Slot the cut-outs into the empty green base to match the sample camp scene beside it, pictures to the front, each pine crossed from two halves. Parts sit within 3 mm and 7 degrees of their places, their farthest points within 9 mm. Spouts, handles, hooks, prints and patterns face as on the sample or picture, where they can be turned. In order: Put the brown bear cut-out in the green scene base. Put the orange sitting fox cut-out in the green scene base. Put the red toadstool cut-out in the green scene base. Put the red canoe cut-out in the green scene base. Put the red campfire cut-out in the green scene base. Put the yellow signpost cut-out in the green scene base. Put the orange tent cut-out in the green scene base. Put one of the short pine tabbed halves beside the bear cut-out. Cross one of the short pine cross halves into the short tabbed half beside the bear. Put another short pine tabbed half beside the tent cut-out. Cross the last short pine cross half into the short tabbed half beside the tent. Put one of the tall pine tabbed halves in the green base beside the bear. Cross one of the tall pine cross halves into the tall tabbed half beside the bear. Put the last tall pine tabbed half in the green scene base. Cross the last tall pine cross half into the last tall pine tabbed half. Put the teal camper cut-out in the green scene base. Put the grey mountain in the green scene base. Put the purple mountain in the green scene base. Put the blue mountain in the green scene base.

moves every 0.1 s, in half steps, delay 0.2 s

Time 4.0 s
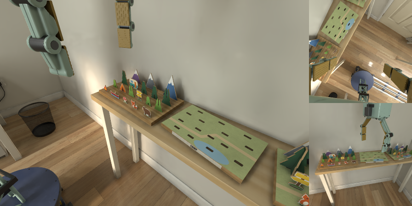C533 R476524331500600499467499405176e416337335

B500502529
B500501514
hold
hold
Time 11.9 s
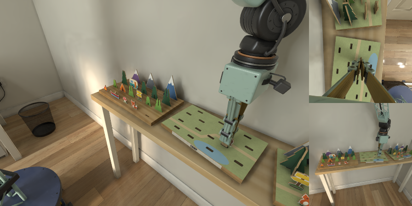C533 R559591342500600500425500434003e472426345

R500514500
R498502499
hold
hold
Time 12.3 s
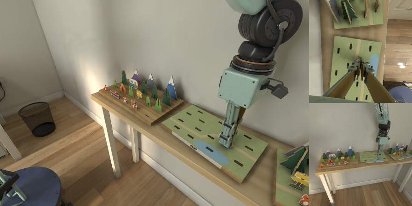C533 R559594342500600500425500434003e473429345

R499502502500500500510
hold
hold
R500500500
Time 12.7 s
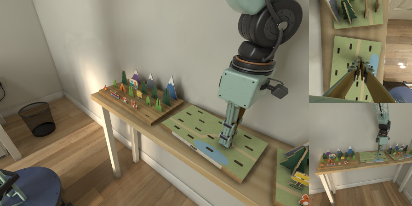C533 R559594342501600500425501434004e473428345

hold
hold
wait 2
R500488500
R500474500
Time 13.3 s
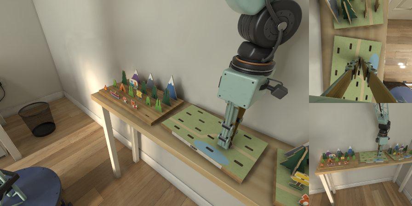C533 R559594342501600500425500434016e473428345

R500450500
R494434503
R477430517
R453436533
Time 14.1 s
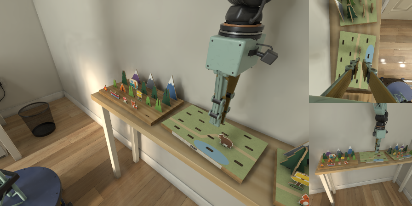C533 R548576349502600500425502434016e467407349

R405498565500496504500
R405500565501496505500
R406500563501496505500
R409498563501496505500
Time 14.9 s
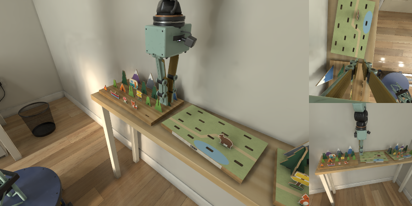C533 R509574376502600499429501430016e456385368

R408502564
R409506563500498504500
R418522554501498505500
R436538544
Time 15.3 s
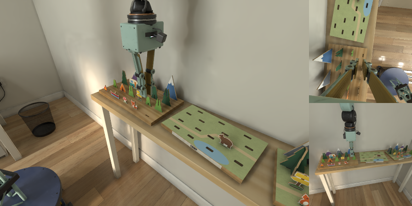C533 R490574389502600500430501428016e450378379

R462544526
R484542512501500503500
R497530501
R501518498
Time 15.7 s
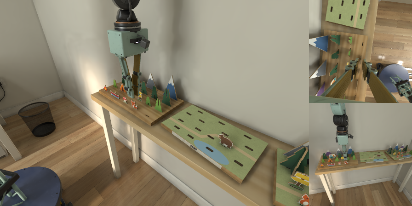C533 R478581397501600500431500428016e449381389

hold
R500502500
hold
hold
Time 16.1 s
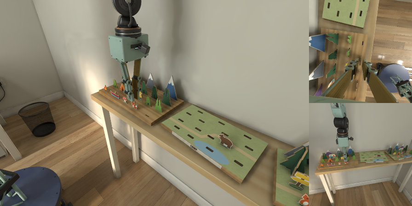C533 R478584397500600500431500428016e451385389

R502510501
R502522501
R502534501
R500538500
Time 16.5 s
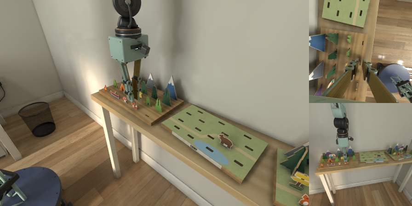C533 R478586397500600500431500428016e452385389

R498532499
R498522499
R498510499
R500504500
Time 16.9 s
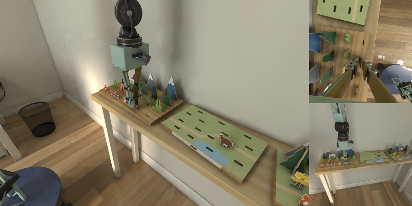C533 R478592397500600500431500428016e455392390

hold
hold
R500500500500498500484
hold
R500500500500500500500
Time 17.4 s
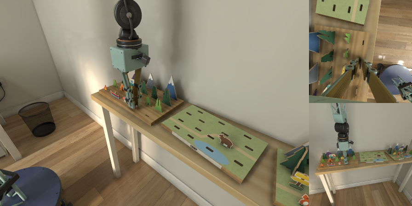C533 R478593397500600500431500428016e456393390

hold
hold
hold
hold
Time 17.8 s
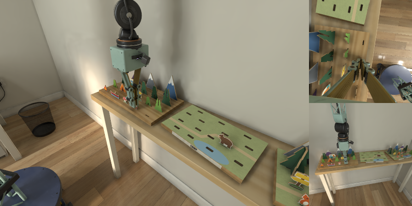C533 R478593397500600500431500428003e456393390

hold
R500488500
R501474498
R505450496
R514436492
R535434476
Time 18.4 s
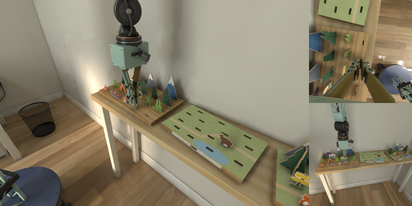C533 R478590397500600500431500427003e455391390

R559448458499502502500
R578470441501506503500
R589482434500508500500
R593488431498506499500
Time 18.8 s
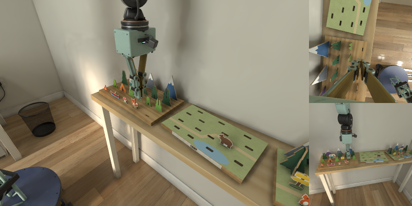C533 R487578391500600500431500428000e451381384

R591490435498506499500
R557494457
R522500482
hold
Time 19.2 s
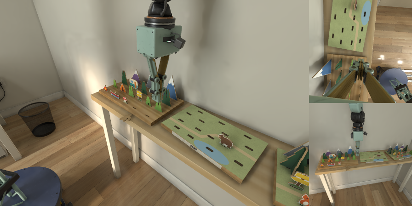C533 R506575377498600501427499432000e455384371

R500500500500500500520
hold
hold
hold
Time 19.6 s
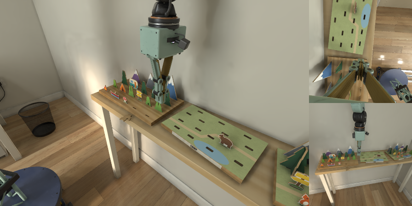C533 R506575376498600501427499432000e455385369

R499500502
hold
hold
hold
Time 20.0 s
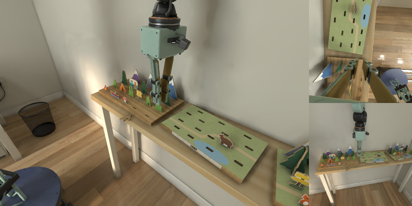C533 R506575376498600501427499432020e456385369

R482502492507496500500
R464502486514492499500
R456504480519492499500
R460506482519492499500
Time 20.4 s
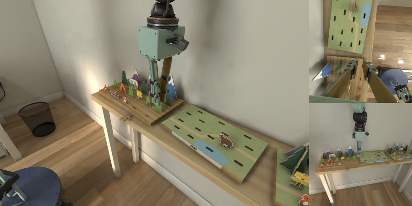C533 R504575376498600503428501430020e455384368

R461510484519492499500
R461508484521494500500
R463510488522494499500
R468512488522494499500
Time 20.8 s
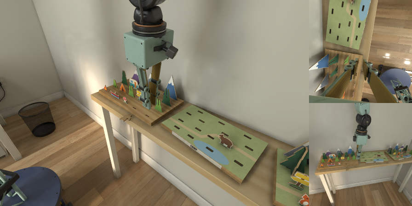C533 R496576372499599516433511427020e455382358

R467512490522494499500
R467512490523494497500
R462516490526494494500
R462518490529494494500
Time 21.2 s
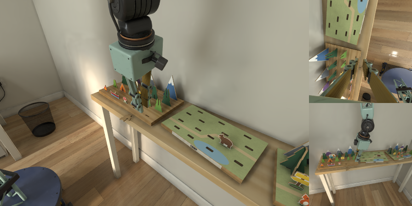C533 R488579370500595530436523427020e456384347

R459520488533496491500
R458524489537496489500
R458526492538496485500
R460526493538498485500
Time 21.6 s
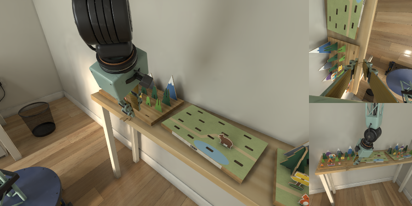C533 R480583368504588548440540431020e458390332

R461526496537500484500
R464526495538502483500
R467526497536502482500
R469524498535504479500
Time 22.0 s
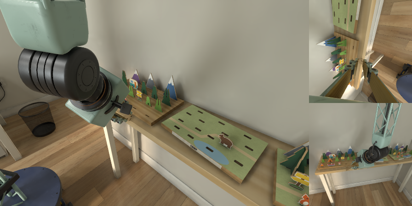C533 R472588366513572568447563443020e461406311

R469524501534506478500
R471526502534508478500
R473526503532510477500
R476526505530512476500
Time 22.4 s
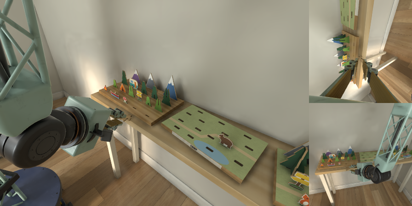C533 R466593366524552582456581461020e462429292

R479526504527514474500
R483526506525514473500
R483526509523516472500
R486526513521518471500
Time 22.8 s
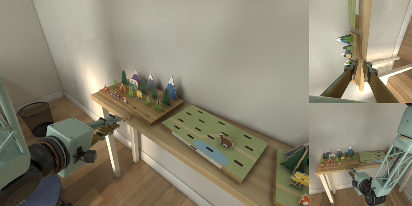C533 R462598367538531587469593481020e460456279

R489524515518520469500
R494522515513520469500
R499518513511516474500
R500512512507510481500
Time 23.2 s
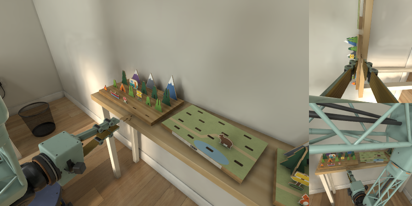C533 R459603369553510584488599496020e456484275

R500506507503506490500
hold
R500500500500502500500
hold
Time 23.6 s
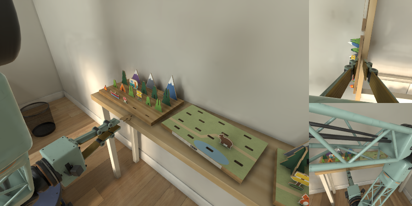C533 R459606371558500581500600500020e455499279

R502500501
R507500508
R511500518
R517500526
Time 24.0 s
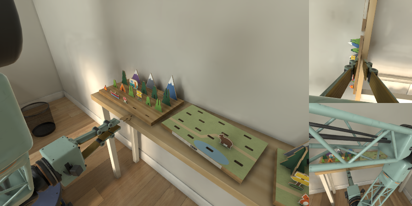C533 R460606371559500581500600500020e455499279

R521500528
R521500528
R517500526
R513500517
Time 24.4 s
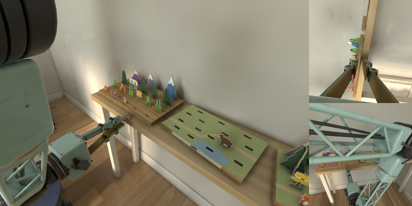C533 R463606376558500581500600500020e459499287

R507500508
R502500504
hold
hold
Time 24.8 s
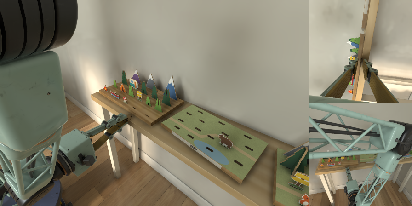C533 R466606379559500581500600500020e462498293

hold
hold
hold
R500500500500500500480
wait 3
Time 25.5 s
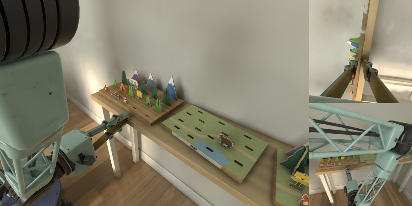C533 R466606380559500581500600500020e462499293

hold
hold
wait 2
R499484495500498504500
R498466487499496509500
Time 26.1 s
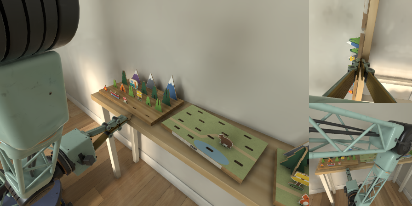C533 R466606380559500581500600500002e462499293

R502452485496490519500
R509450484492484526500
R516452484488480528500
R521454484486478529500
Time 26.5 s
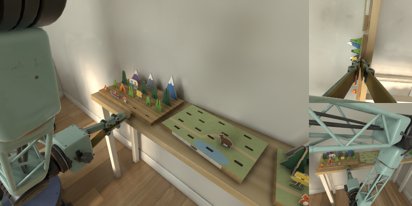C533 R465600378558504582493600500002e462489290

R527458485481480528500
R530460487478482526500
R535464488474484524500
R537466489472486525500
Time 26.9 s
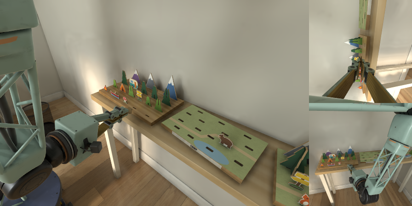C533 R469591375544522587474596489002e464459288

R538470490470488524500
R540472491469490521500
R543474490467492520500
R543476490467494520500
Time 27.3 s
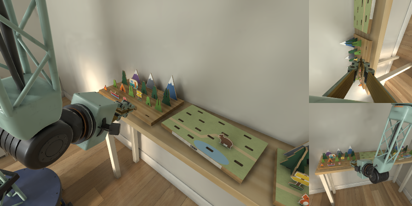C533 R477584372530544585460586469002e463429296

R544476491466496519500
R546480492464498518500
R546480492465500517500
R549482491463502516500
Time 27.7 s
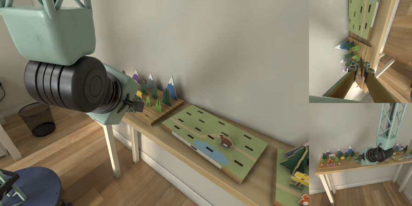C533 R485579370518565574451571450002e461406310

R549486491464504514500
R550488494462506513500
R550492494463506511500
R547492495466508511500
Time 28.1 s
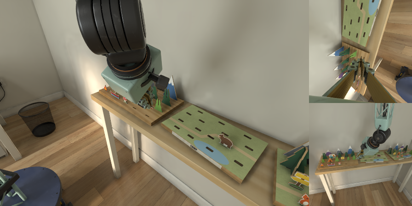C533 R495575368509582557443551436002e458391325

R544498495468508507500
R539500497471508506500
R536502498474508506500
R536506498474508506500
